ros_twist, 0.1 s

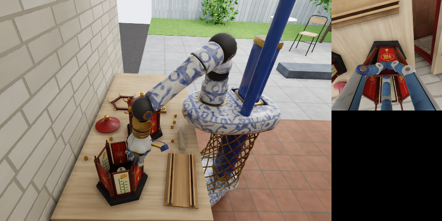R 487 352 169, 10 0 -99, 82 57 9, 2, tips 0 -8 145, 6 2 145, -12 6 147. Base. Camera 485 822 765, -16 -79 -60, -99 17 4

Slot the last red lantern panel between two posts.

twist: {linear: {x: -0.001, y: -0.003, z: -0.027}, angular: {x: 0.00, y: 0.00, z: 0.21}}
gripper: {position: 0.000}
thumb: {thumb_x: 0.000, thumb_y: 0.000, thumb_z: 0.000}
index: {index_x: 0.000, index_y: 0.000, index_z: 0.000}
middle: {middle_x: 0.000, middle_y: 0.000, middle_z: 0.000}
cmd_vel: {linear: {x: 0.000, y: 0.000}, angular: {z: 0.00}}
